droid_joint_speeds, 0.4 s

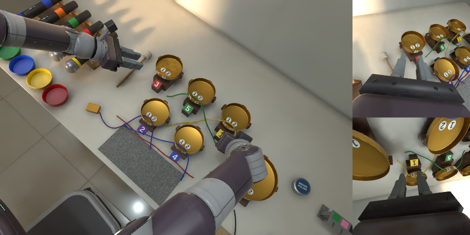R joints 8 61 -6 65 28 37 -42, 701 -212 128, 46 23 -86, -27 96 11, 30. L joints 12 41 25 73 100 34 52, 678 191 130, 71 -41 -57, -50 -87 1, 30. Torso joints 665. Camera 401 -199 749, 34 22 -91, 71 -69 10

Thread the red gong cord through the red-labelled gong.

[-0.06, 0.03, -0.04, -0.09, 0.06, -0.07, 1.35, 0.68, -0.09, -0.05, 0.02, 0.06, -0.02, -0.05, -0.02, 0.86, 0.000]
